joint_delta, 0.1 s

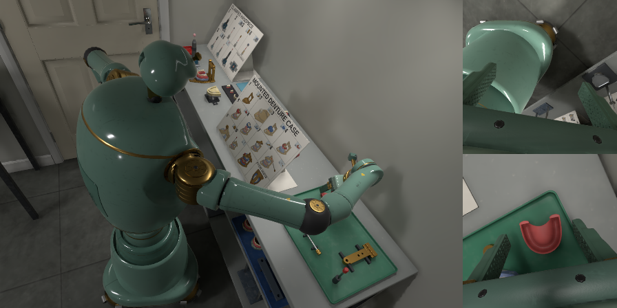R joints 101 57 -95 66 -94 86 -82, 608 -397 917, 17 34 -93, 89 -46 0, 84. L joints -17 85 -52 125 -155 33 -23, 113 339 650, -8 -26 -96, 96 24 -15, 110. Torso joints 260. Base. Camera -160 -636 1744, 47 51 -72, 81 -58 11

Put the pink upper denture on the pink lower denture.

R494500501500501494501500 B500500500
